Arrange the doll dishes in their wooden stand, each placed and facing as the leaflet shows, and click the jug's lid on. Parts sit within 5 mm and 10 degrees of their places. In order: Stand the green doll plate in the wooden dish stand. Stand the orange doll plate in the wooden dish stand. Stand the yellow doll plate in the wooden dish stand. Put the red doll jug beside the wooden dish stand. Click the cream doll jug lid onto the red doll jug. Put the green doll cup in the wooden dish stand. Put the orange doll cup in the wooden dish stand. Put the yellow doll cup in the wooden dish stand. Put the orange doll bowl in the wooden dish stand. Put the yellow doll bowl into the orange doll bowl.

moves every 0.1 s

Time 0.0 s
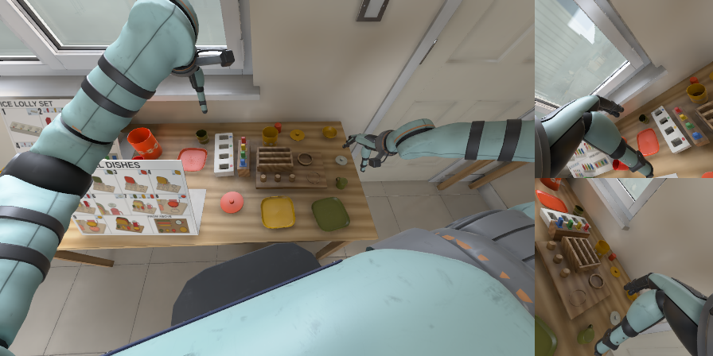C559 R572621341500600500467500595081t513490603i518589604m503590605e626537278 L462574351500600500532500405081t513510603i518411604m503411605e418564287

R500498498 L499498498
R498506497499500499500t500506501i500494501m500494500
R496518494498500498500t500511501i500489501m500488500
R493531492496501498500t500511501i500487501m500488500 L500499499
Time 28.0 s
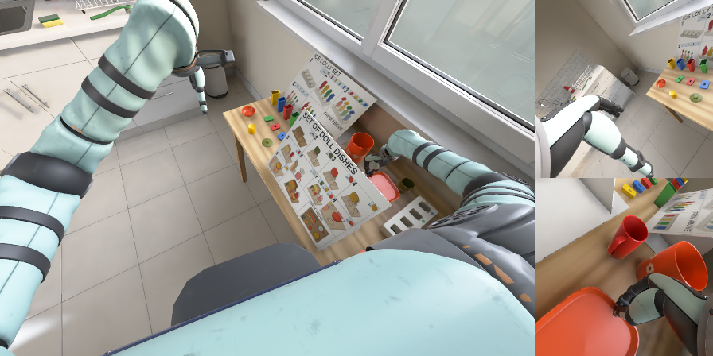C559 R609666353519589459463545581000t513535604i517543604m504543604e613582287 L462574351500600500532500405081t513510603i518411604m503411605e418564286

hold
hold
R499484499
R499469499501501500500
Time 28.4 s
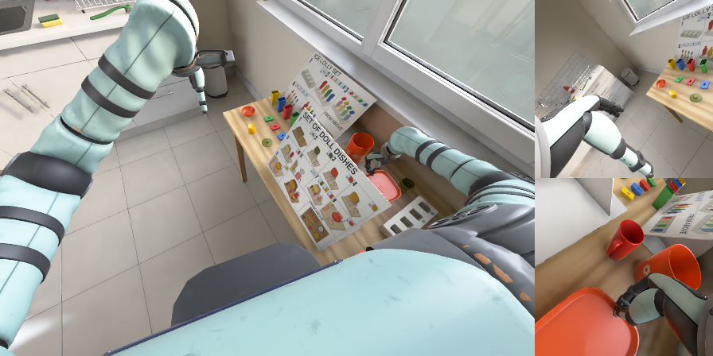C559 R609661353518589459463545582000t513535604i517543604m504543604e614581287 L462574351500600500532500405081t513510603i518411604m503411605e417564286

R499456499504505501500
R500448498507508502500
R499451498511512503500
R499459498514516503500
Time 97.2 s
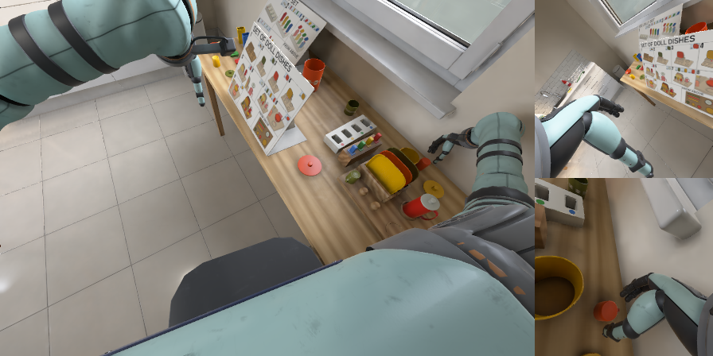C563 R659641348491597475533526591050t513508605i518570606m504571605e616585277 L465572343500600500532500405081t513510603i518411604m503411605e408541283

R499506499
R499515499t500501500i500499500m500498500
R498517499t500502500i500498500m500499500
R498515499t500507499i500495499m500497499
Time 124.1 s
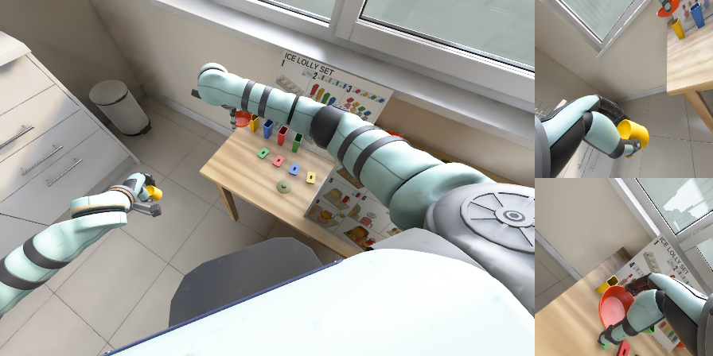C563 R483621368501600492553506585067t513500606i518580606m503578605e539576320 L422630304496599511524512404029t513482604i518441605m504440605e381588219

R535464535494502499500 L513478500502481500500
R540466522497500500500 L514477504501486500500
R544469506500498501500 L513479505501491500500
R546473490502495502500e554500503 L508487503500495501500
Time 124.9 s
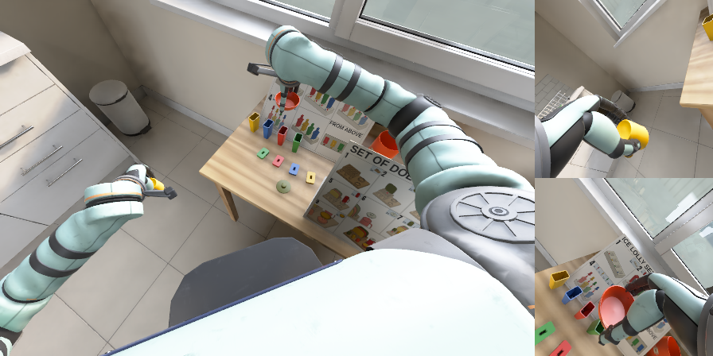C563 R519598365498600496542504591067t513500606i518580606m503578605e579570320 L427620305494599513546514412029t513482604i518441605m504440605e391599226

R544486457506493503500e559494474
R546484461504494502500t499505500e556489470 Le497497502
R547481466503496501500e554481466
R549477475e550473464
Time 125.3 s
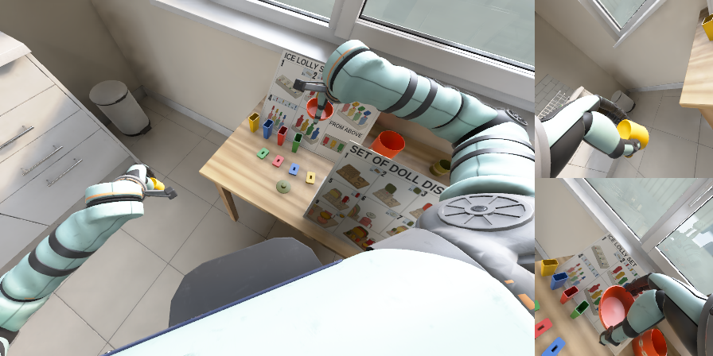C563 R542590348493600505533497594066t512500605i518579606m503577605e605565306 L427620306494599513546514412029t513482604i518441605m504440605e390598227

R551473486499502499500e541466465
R549471500497507497500i500496500m501497500e528463474
R544471510496509495500e517465483
R535478511496508496500e509475489
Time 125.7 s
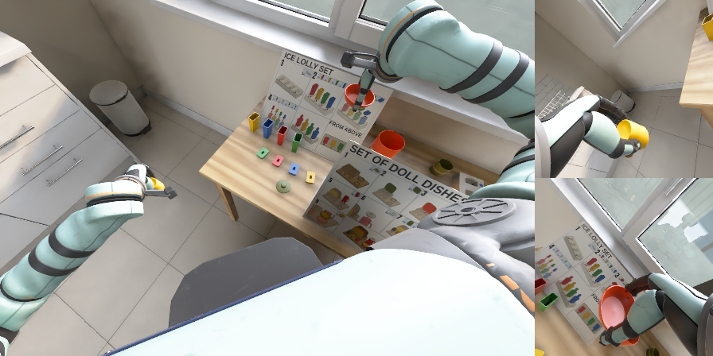C563 R560579348497600503540499592066t512500605i518578606m504577605e619550294 L427620306494599513546514412029t513482604i518441605m504440605e390598227

R526486508497507497500t501506500
R514493503
hold
Rt500507501i499496501m499496500
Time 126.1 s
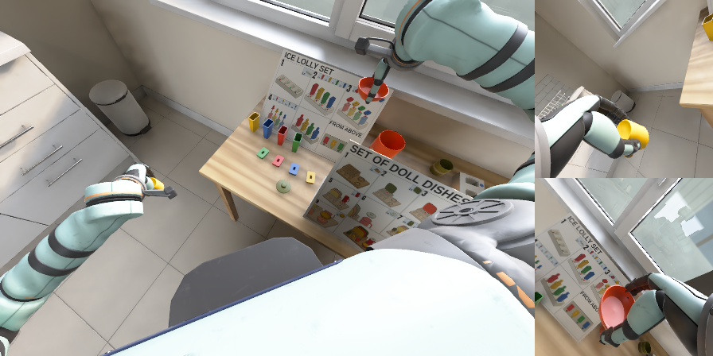C563 R568575350500600500545500589065t512501605i518578606m504577605e621545291 L427620306494599513546514412029t513482604i518441605m504440605e390598227

R500498499
hold
hold
Lt502488498
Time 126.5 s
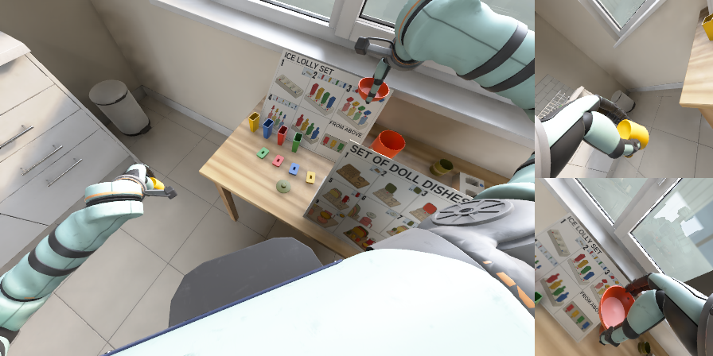C563 R568575350500600500545500589065t512500605i517578606m503576606e621545291 L427620306494599513546514412029t513482604i518441605m504440605e390598227

R499499498 L499499499
hold
L499499498
hold
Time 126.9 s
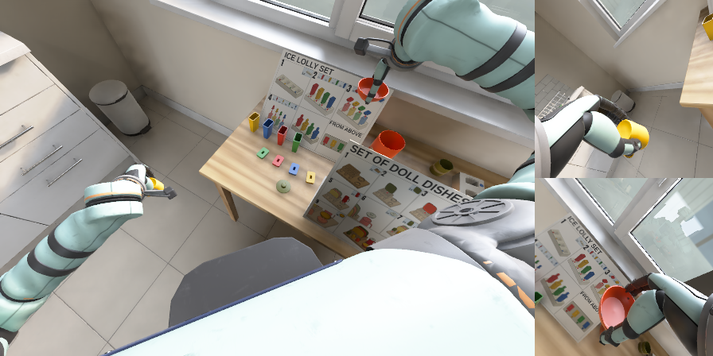C563 R568575350500600500545500589065t512500605i517578606m503576606e620545291 L427620306494599513546514412029t514482605i518441605m504440605e390598227

hold
hold
B499499499
B494494496
B487488491
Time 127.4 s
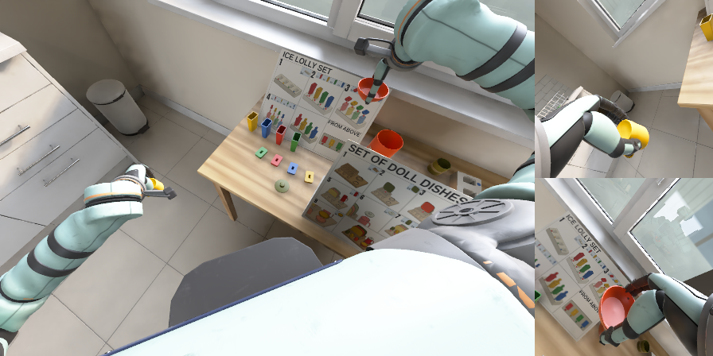C563 R568575350500600500545500589065t512500605i517578606m503576606e622545291 L427621305494599512546514412029t514482605i518441605m504440605e391598226

B480482486
B474477482
B468472479
B463467475
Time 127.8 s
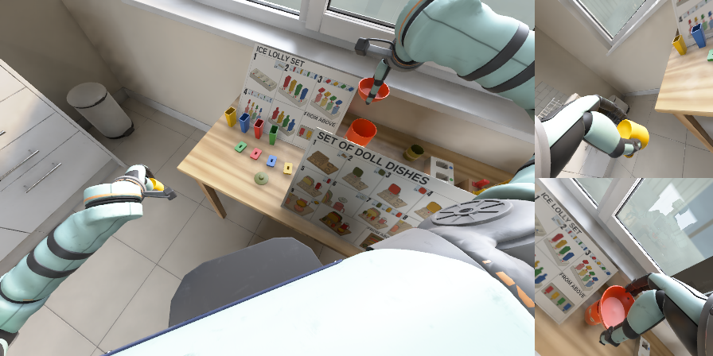C563 R568575350500600500545500589065t512500605i517578606m503576606e618545293 L427620305494599513546514412029t514482605i518441605m504440605e388598226

R501499499 B458463471
B454460469
B452458467
B450456466
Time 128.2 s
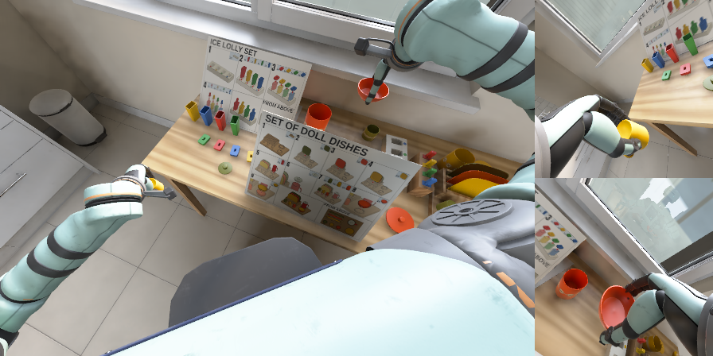C563 R568575350500600500545500589065t512500605i517578606m503576606e621545291 L427620305494599513546514412029t514482605i518441605m504440605e390598226

B448455465
B449455465
B450456466
B452458468
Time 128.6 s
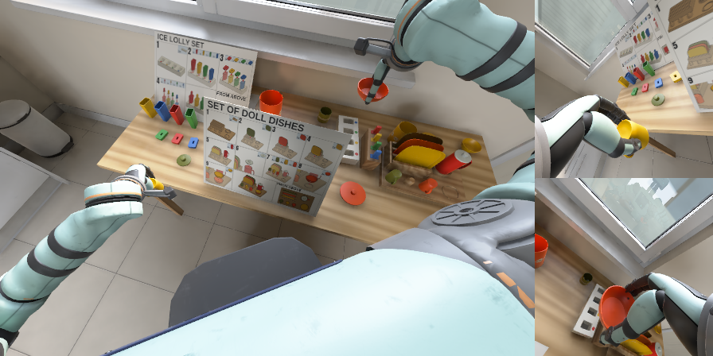C563 R567576350500600500545500589065t512500605i517578606m503576606e616545294 L427620305493599512546514412029t514482605i518441605m504440605e386598227

B455461470
B459464472
B463467475
Lt500487497m500504499 B468472478
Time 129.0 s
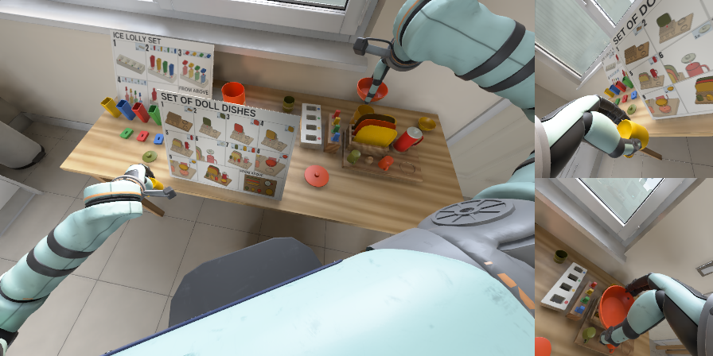C563 R567576350500600500545500589065t512500605i517578606m503576606e617545294 L426620306493599513546514412029t514482605i518441605m504440605e386598227

B475477482
B481483487
B488489492
B494495496
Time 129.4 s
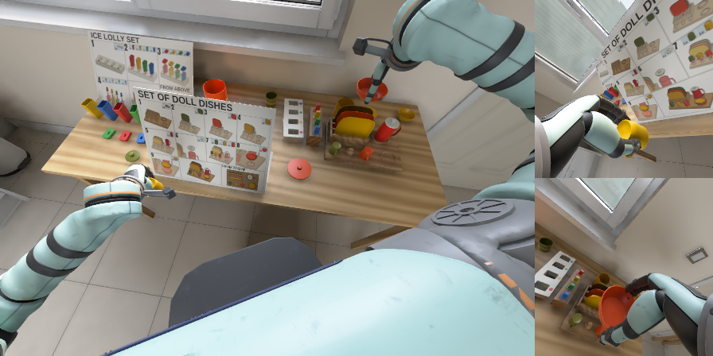C563 R567576350500600500545500589065t512500605i517578606m503576606e619545293 L426620306493599513546514412029t513482605i518441605m504440605e388598227

B498496498
B498490495
B496480490
B494471485
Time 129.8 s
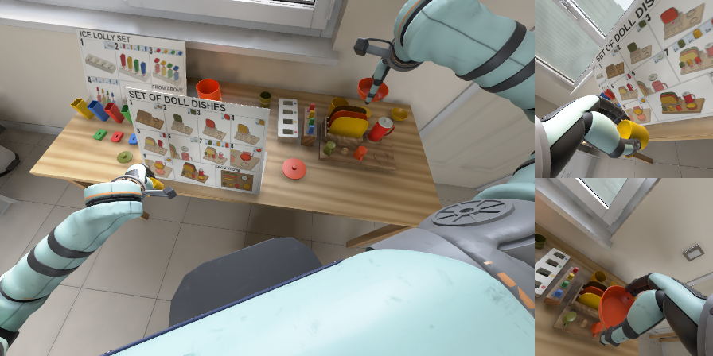C563 R568575350501600500545500589065t512500605i517578606m503576606e621545292 L428621306494599513546514412029t513482605i518441605m504440605e391598226

B491464481
B489456477
B488449474
B486445471
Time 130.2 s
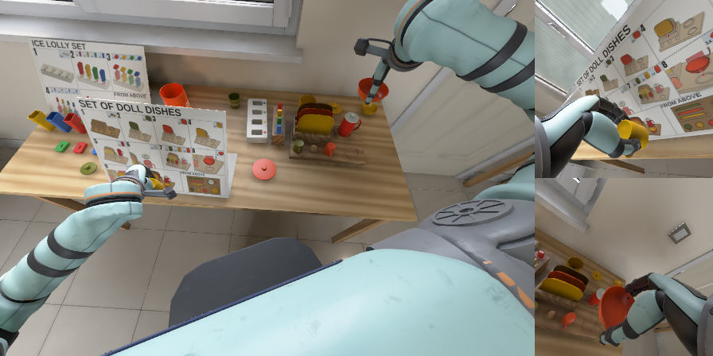C563 R568575350500600500545500589065t512500605i517578606m503576606e617545292 L427620305494599513546514412029t513482605i518441605m504440605e387598225

B485441468
B484437467
B483434466
Rt499508501i500495500m501496500 B483433465
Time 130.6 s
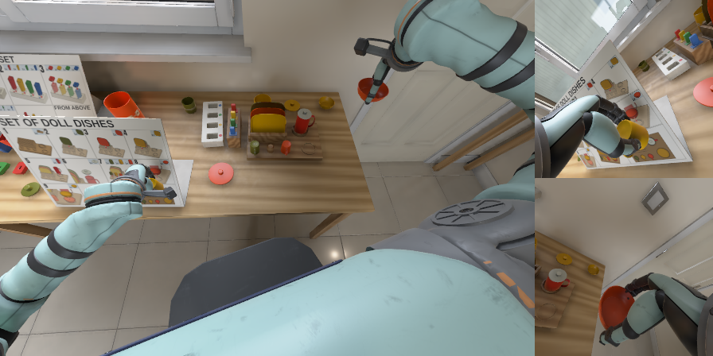C563 R568575350500600500545500589065t512500605i517578606m503576606e616545292 L427620305494599513546514412029t513482605i518441605m504440605e386598224

B483434465
B483437466
B484440468
B486443471
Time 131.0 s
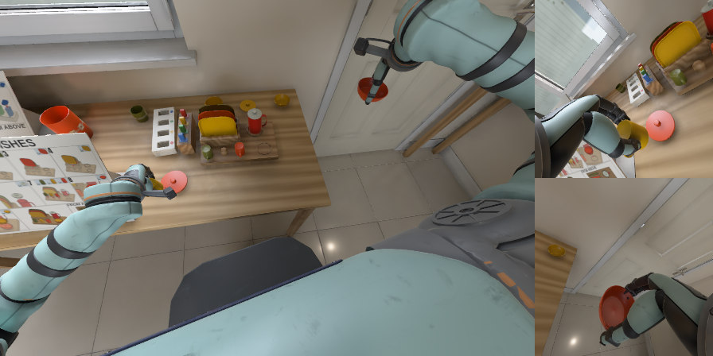C563 R567576350500600500545500589064t511500605i517577606m504576606e620545291 L426620305493599512546514412029t513482605i518441605m504440605e389598226

B488448473
B489455476
B490462480
Rt501508500i500497500 B493470485
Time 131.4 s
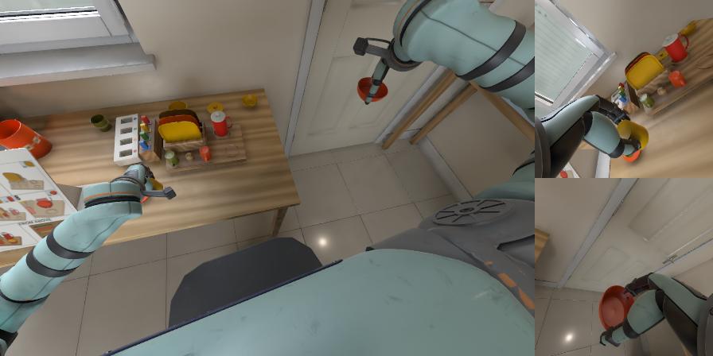C563 R567576350500600500545500589064t511500605i517577606m504576606e617545292 L426620305493599512546514412029t513482605i518441605m504440605e386598225

B495478489
B497487493
hold
hold
